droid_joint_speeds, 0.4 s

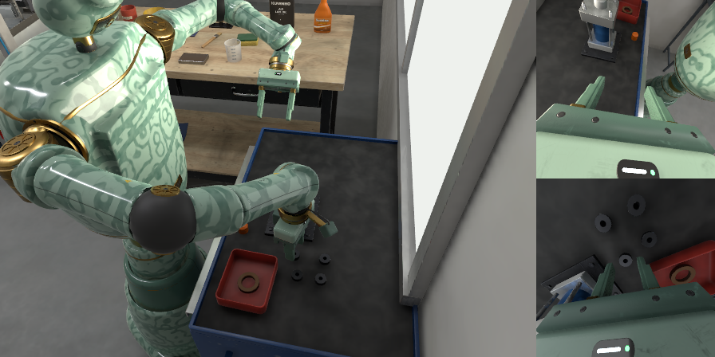R joints 104 23 -121 91 -101 75 -124, 481 -121 43, 0 0 -100, -24 -97 0, 40. L joints 70 80 -74 119 146 -68 133, 363 225 152, -1 -77 -64, -100 0 1, 70. Torso joints 419. Base. Camera 575 -636 795, -19 68 -71, 97 22 -5

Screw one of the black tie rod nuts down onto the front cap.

[-0.13, -0.03, -0.03, -0.06, -0.06, -0.10, 0.05, 0.64, 0.00, 0.00, 0.00, 0.00, 0.00, 0.00, 0.00, 0.36, 0.000, 0.000, 0.000, 0.000]
